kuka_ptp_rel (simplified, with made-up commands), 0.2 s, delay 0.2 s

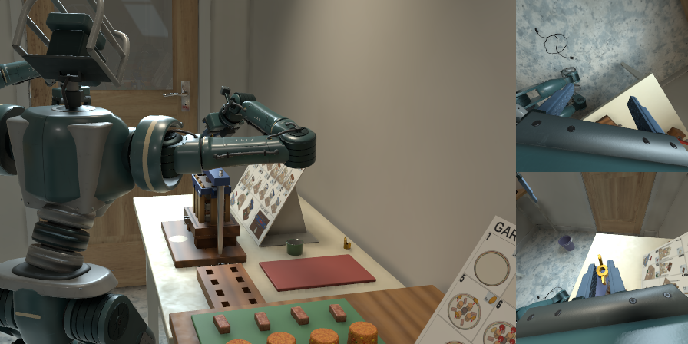R joints 102 75 -87 121 -72 47 -10, 463 -187 302, 49 66 -57, 81 -59 2, 20. L joints 120 52 -97 98 -69 104 -65, 440 263 306, 0 0 -100, 93 -37 0, 98. Torso joints 302. Base. Camera -1204 -772 658, 94 24 -26, 25 -97 3

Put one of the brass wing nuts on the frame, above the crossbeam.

R: PTP_REL {A1 -0.07, A2 -0.18, A3 -0.01, A4 0.25, A5 -0.49, A6 -0.14, A7 0.59}
R: GRIP(11.9)
